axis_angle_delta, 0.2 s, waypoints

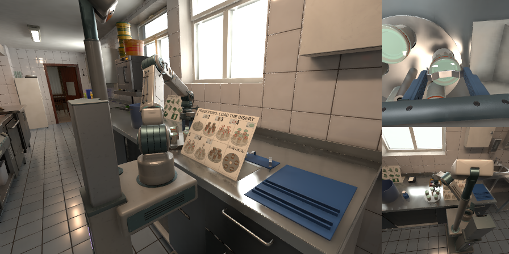R 455 317 111, -10 -8 -99, 3 -100 8, 64. Base. Camera -233 -610 429, 59 76 -25, 79 -62 -3

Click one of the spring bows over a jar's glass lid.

position: 0.0 0.1 -0.3; rotation: -0.90 0.42 0.11 0.4; gripper: 5.5
base: 0.0 0.0 0.0
